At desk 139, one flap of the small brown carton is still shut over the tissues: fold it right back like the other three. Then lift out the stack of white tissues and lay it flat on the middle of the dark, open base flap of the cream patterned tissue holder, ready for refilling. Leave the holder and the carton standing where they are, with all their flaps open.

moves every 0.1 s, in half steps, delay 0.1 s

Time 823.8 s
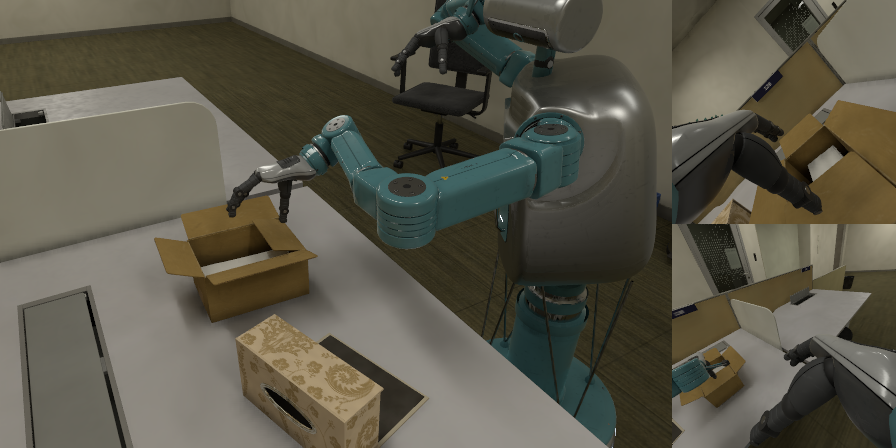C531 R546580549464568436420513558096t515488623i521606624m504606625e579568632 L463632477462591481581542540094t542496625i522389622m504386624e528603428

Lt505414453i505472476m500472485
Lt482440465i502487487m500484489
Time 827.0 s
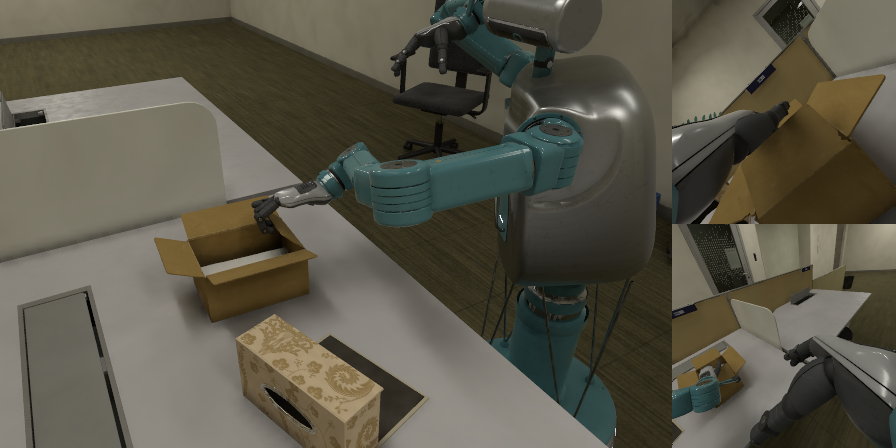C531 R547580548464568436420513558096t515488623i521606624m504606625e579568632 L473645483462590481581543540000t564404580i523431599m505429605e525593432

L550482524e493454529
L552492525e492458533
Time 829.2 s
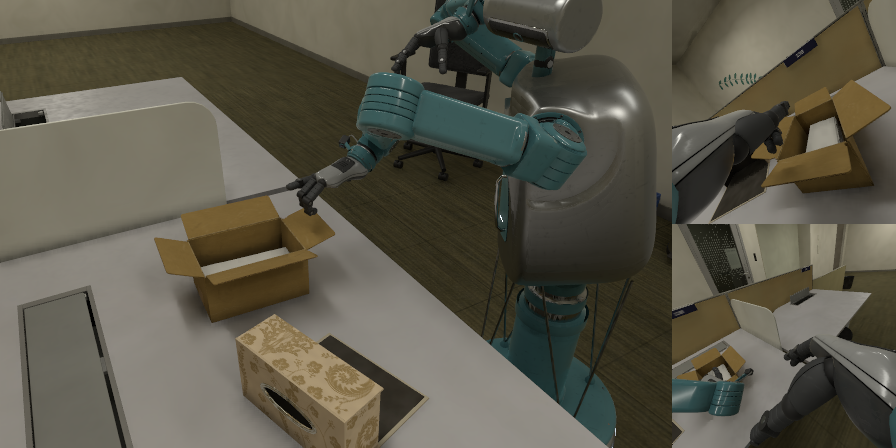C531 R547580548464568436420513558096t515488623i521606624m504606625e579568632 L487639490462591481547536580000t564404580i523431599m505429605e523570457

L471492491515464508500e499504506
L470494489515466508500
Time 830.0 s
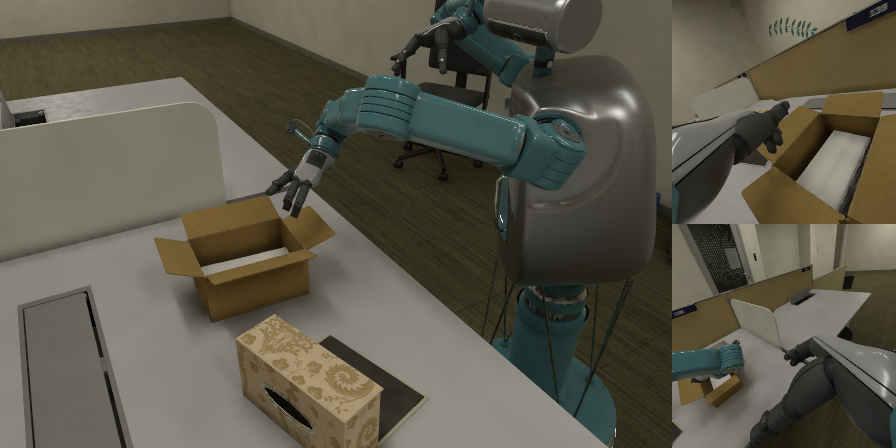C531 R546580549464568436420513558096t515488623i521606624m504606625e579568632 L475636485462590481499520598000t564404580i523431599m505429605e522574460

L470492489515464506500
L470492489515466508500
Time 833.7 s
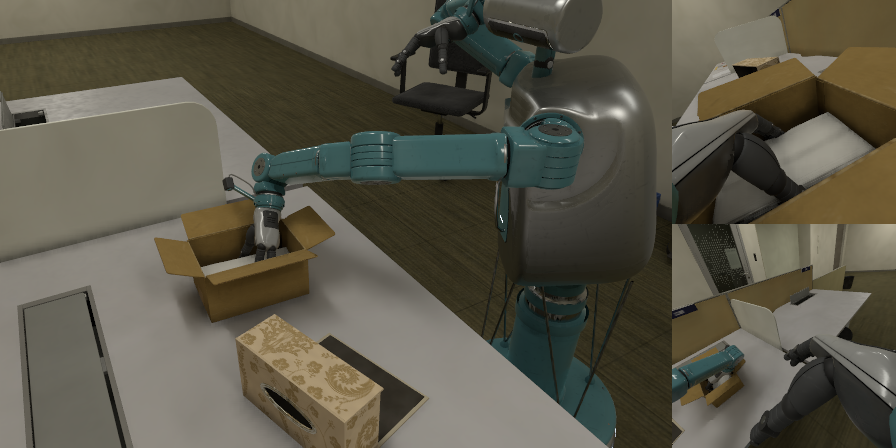C531 R546580549464568436420513558096t515488623i521606624m504606625e579568632 L454667476462591482458500591096t516510624i521397625m504396626e519601471

Li500499500
hold
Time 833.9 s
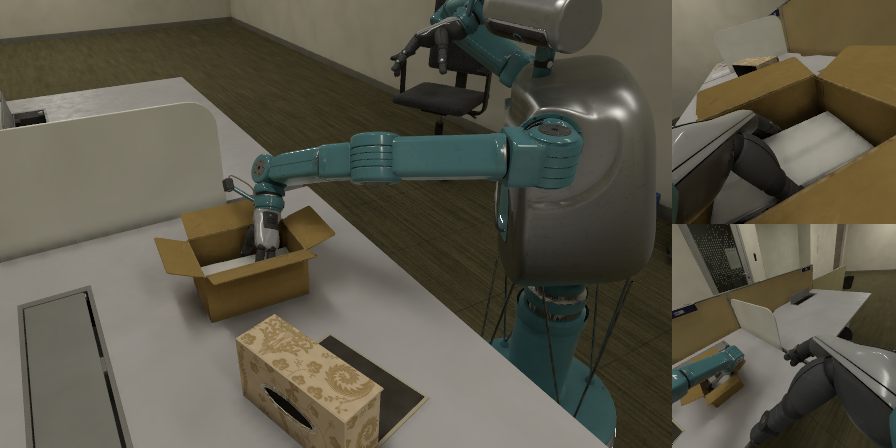C531 R546580549464568436420513558096t515488623i521606624m504606625e579568632 L454667476462591482458500591096t516510624i521395625m504396626e518601471

Lt500496501i500506501m500502500
Lt500490501i500511501m500508500
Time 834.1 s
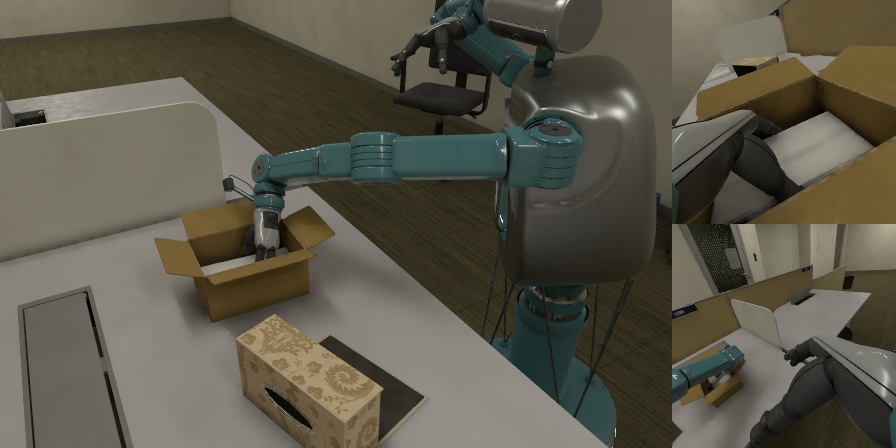C531 R546580549464568436420513558096t515488623i521606624m504606625e579568632 L454667476462591482458500591094t516508624i521400626m504398626e518601471

Lt500487501i500510500m500511500
Lt499489500i500507499m500511500
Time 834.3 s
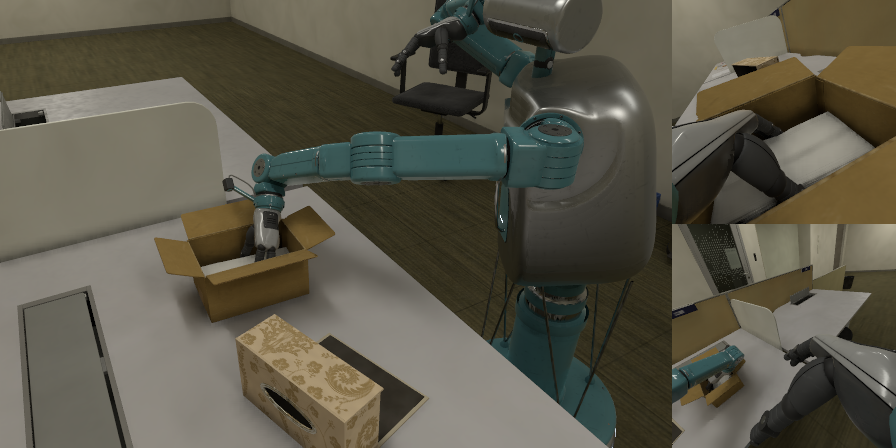C531 R546580549464568436420513558096t515488623i521606624m504606625e579568632 L454667476462591482458500591081t516501625i521406626m504405626e518601471

Lt499490500i500509500m500511500
Lt500502500i500512500m500512500
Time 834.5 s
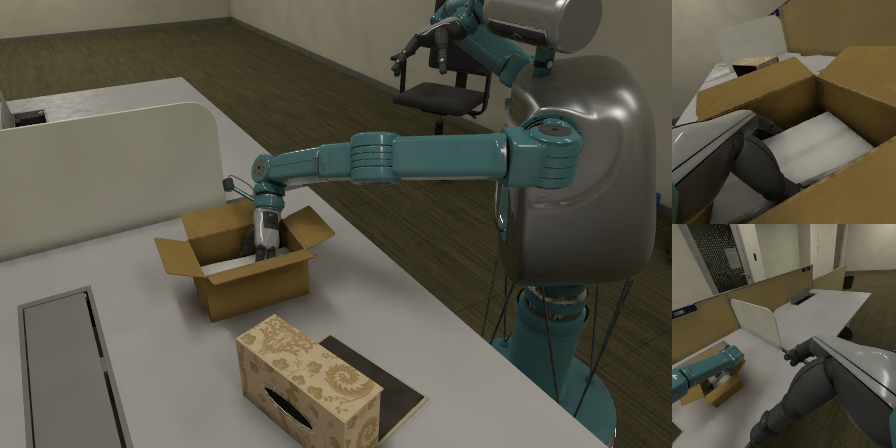C531 R546580549464568436420513558096t515488623i521606624m504606625e579568632 L454667476462591482458500591077t515499624i521408626m504407626e518601471

Li500511500m500512500
Lt500499500i500505500m500500499
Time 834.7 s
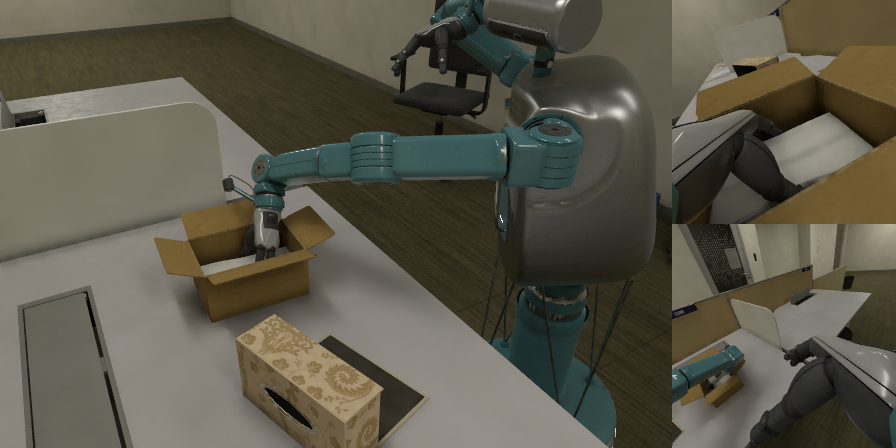C531 R546580549464568436420513558096t515488623i521606624m504606625e579568632 L454667476462591482458500591077t515506624i521415626m504414626e519601471

Lt500490501i500498500m500498499
Lt500485501i500501500m500500499
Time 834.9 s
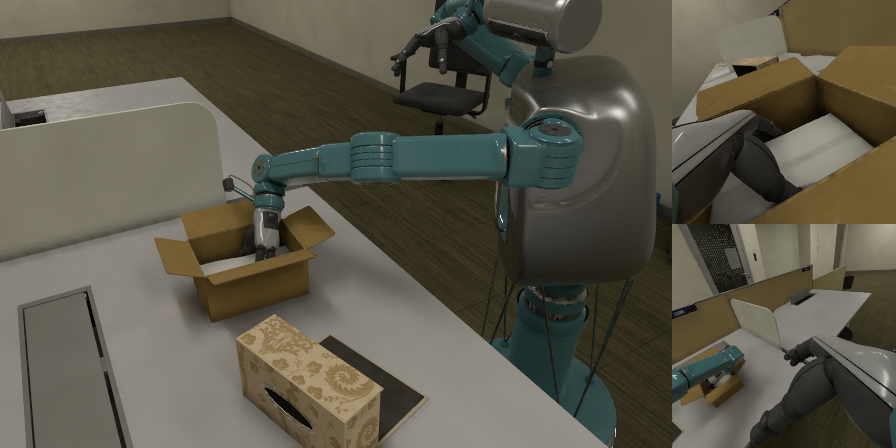C531 R546580549464568436420513558096t515488623i521606624m504606625e579568632 L454667476462591482458500591077t515504624i521412626m504411625e519601471

Lt500484501i500505500m500504500
L500492500
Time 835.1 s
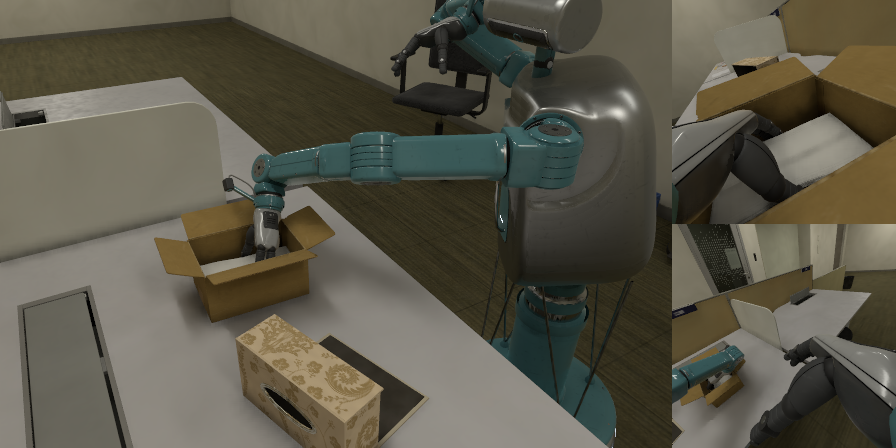C531 R546580549464568436420513558096t515488623i521606624m504606625e579568632 L454667476462591482458500591072t515498624i521412625m504411625e518601471

L500480500t500488500i500506500
L500456500i500506500m500505500
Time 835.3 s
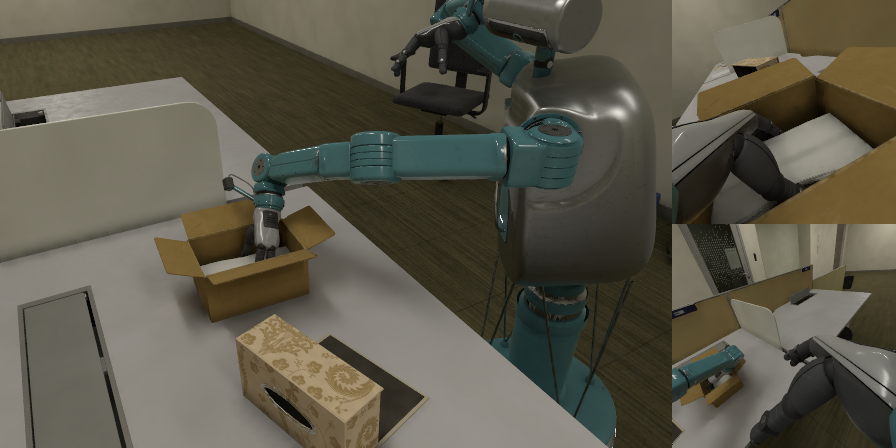C531 R546580549464568436420513558096t515488623i521606624m504606625e579568632 L454664476462591482458500591070t515496624i521412625m504411625e518600471

L500432500t501489500i500507500
L500414500t501489500m500506499
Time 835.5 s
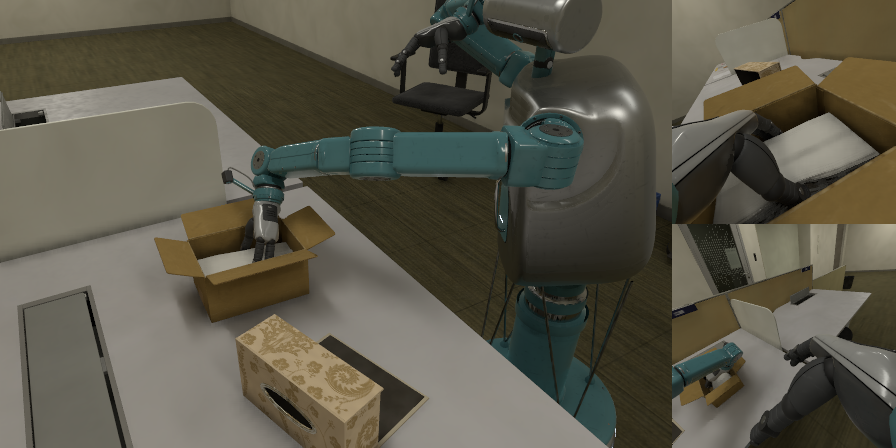C531 R546580549464568436420513558096t515488623i521606624m504606625e579568632 L454659476461590482458500591069t515496624i521413625m504411625e518595469

L500406500i500507500
L500404498i500507500
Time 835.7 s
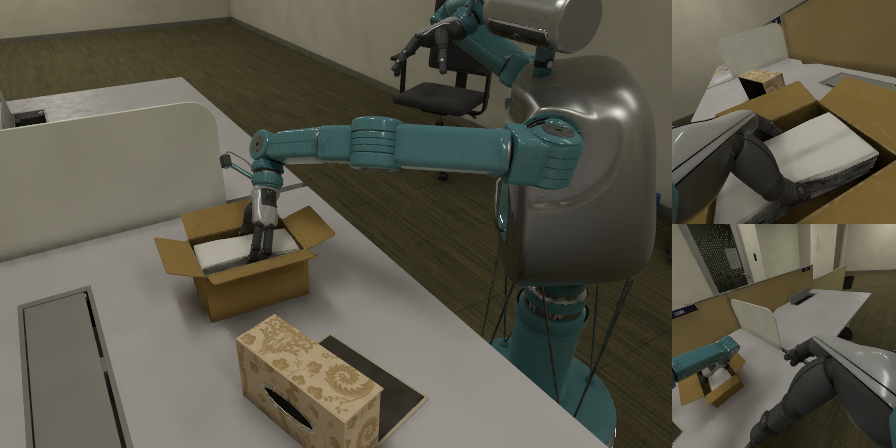C531 R546580549464568436420513558096t515488623i521606624m504606625e579568632 L454649476461590482458500591068t515495624i521413625m504412625e518590468

L505406495t500489500i500507500m500506500
L524414485500506500500
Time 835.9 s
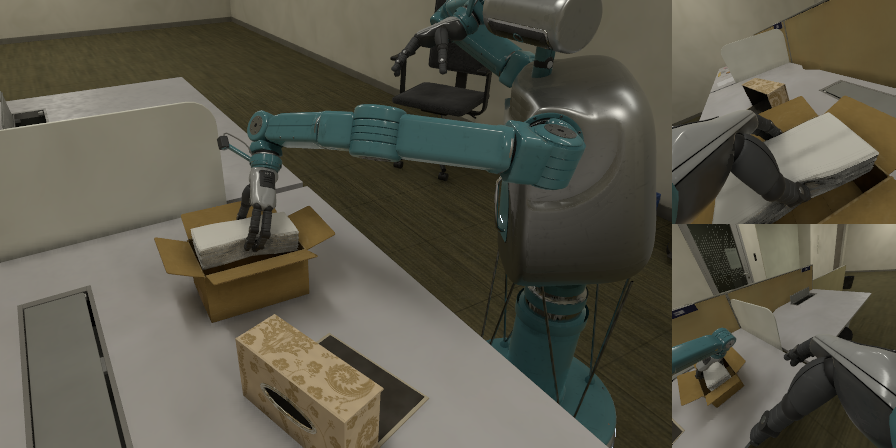C531 R546580549464568436420513558096t515488623i521606624m504606625e579568632 L455636476461591483459500591067t515495624i521414625m504413625e519584466

L544428471500514500500i500507500e519430420
L557450452500524500500
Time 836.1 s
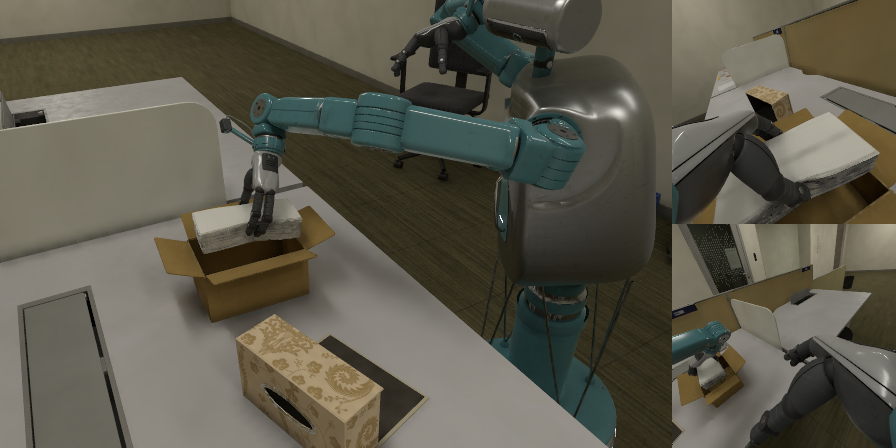C531 R546580549464568436420513558096t515488623i521606624m504606625e579568632 L461629472460590485465500594067t515495624i521414625m504413625e521577458

L564472439500532500500i500507500
L561490434500536498500
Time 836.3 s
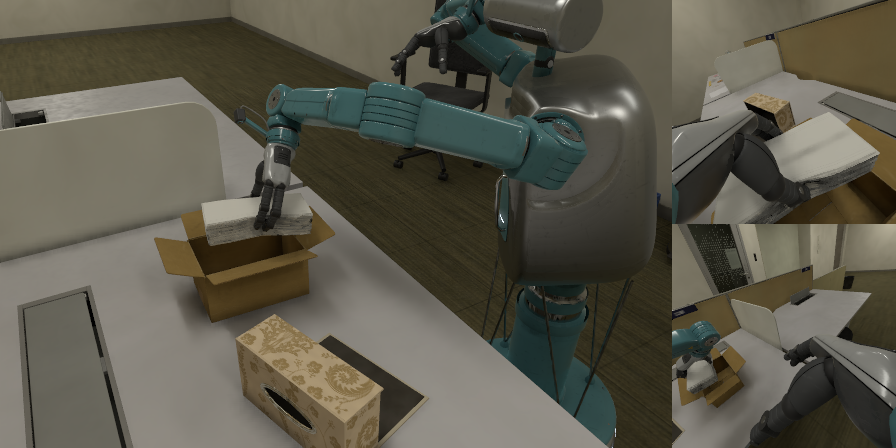C531 R546580549464568436420513558096t515488623i521606624m504606625e579568632 L466627467458590489474500596067t515495624i521414626m504413625e525572445

L559496436500536498500
L557498435499536498500
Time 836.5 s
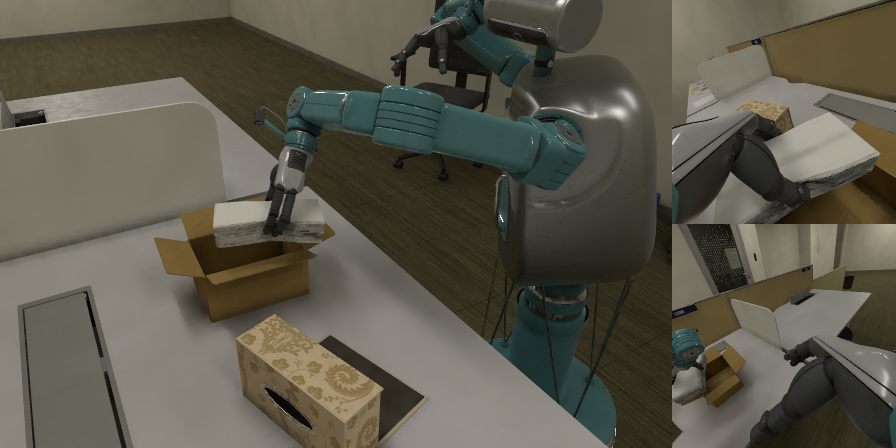C531 R546580549464568436420513558096t515488623i521606624m504606625e579568632 L472627461457590495487500599067t515495624i521414626m504413625e530570432

L557498433499536498500
L555500433500536498500
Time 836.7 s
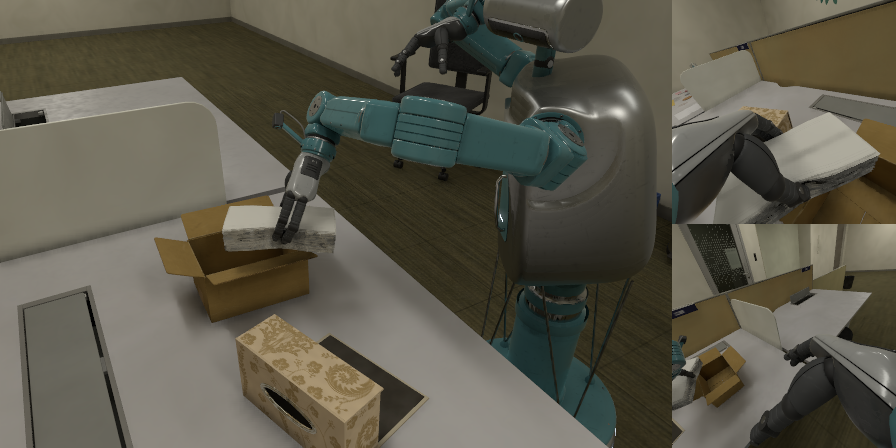C531 R546580549464568436420513558096t515488623i521606624m504606625e579568632 L478626454457590500501500600067t515495624i521414626m504413625e537572421

L555500433500536498500
L553500435500538500500t501488500
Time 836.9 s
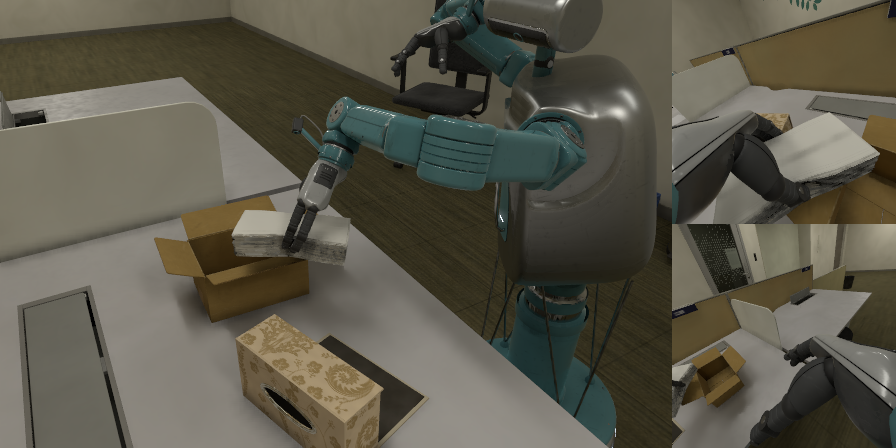C531 R546580549464568436420513558096t515488623i521606624m504606625e579568632 L486626446458591508518500598067t515495624i521414626m504413625e546576409

L551502434500538500500e597594406
L551506432500536500500
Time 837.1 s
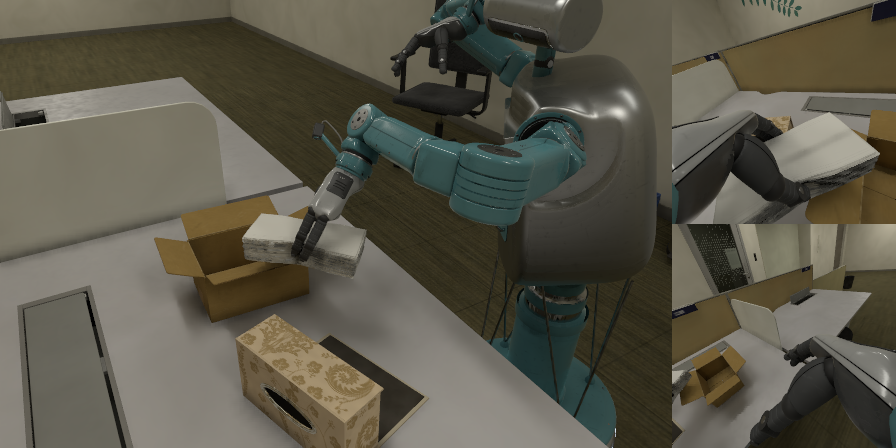C531 R546580549464568436420513558096t515488623i521606624m504606625e579568632 L491627439459590514532500595066t515495624i521414626m504413625e557585399

L553508426500534500500
L555508425500536500500e631610459
